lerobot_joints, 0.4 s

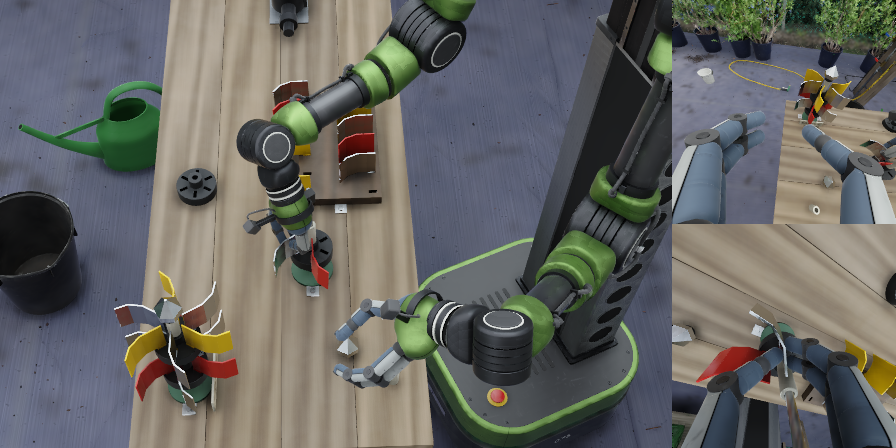R joints -15 23 69 33 -91 96, 572 -49 140, -2 -13 -99, 18 -97 13, 1, tips 0 -9 145, 12 9 146, -12 9 147. L joints 28 13 104 69 -104 47, 622 303 373, 78 -28 -56, -34 -94 0, 40, tips 0 29 145, 12 -28 147, -12 -28 147. Torso joints 790. Base. Camera 873 844 1543, -23 -52 -82, -91 41 -1
{"right_j1.pos": -14.6, "right_j2.pos": 22.6, "right_j3.pos": 68.9, "right_j4.pos": 32.7, "right_j5.pos": -90.8, "right_j6.pos": 95.5, "right_grip.pos": 1, "right_thumb_x.pos": 0.0, "right_thumb_y.pos": -9.4, "right_thumb_z.pos": 144.8, "right_index_x.pos": 11.5, "right_index_y.pos": 9.0, "right_index_z.pos": 146.5, "right_middle_x.pos": -11.5, "right_middle_y.pos": 8.5, "right_middle_z.pos": 146.8, "left_j1.pos": 28.4, "left_j2.pos": 13.0, "left_j3.pos": 104.4, "left_j4.pos": 68.6, "left_j5.pos": -104.4, "left_j6.pos": 47.4, "left_grip.pos": 32, "left_thumb_x.pos": 0.0, "left_thumb_y.pos": 28.7, "left_thumb_z.pos": 145.4, "left_index_x.pos": 11.5, "left_index_y.pos": -28.4, "left_index_z.pos": 146.6, "left_middle_x.pos": -11.5, "left_middle_y.pos": -28.3, "left_middle_z.pos": 146.9, "t1.pos": 790.1, "forward.pos": 0.0, "left.pos": 0.0, "turn_left.pos": 0.0}

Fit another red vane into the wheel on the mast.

{"right_j1.pos": -9.9, "right_j2.pos": 21.9, "right_j3.pos": 78.0, "right_j4.pos": 33.2, "right_j5.pos": -97.7, "right_j6.pos": 103.0, "right_grip.pos": 18, "right_thumb_x.pos": 0.0, "right_thumb_y.pos": -20.8, "right_thumb_z.pos": 144.8, "right_index_x.pos": 11.5, "right_index_y.pos": 19.3, "right_index_z.pos": 146.4, "right_middle_x.pos": -11.5, "right_middle_y.pos": 19.8, "right_middle_z.pos": 146.7, "left_j1.pos": 28.4, "left_j2.pos": 13.0, "left_j3.pos": 104.5, "left_j4.pos": 68.6, "left_j5.pos": -104.4, "left_j6.pos": 47.5, "left_grip.pos": 31, "left_thumb_x.pos": 0.0, "left_thumb_y.pos": 28.0, "left_thumb_z.pos": 145.2, "left_index_x.pos": 11.5, "left_index_y.pos": -28.4, "left_index_z.pos": 146.5, "left_middle_x.pos": -11.5, "left_middle_y.pos": -27.7, "left_middle_z.pos": 147.1, "t1.pos": 790.1, "forward.pos": 0.0, "left.pos": -0.1, "turn_left.pos": 0.0}
